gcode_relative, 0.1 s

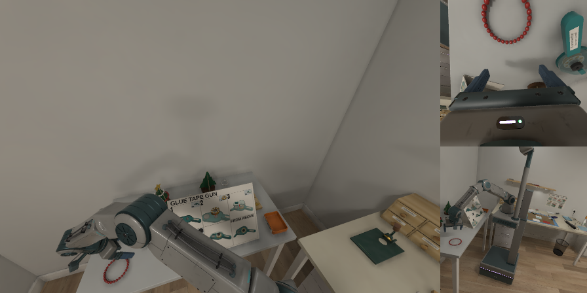R 383 532 91, 30 -28 -91, 68 74 0, 110. Base. Camera 13 140 823, 84 -10 -53, -11 -99 0

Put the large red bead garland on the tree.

G91 G1 X-15.3 Y10.4 Z-11.8 A-0.5 B-0.4 C0.8 S109.7
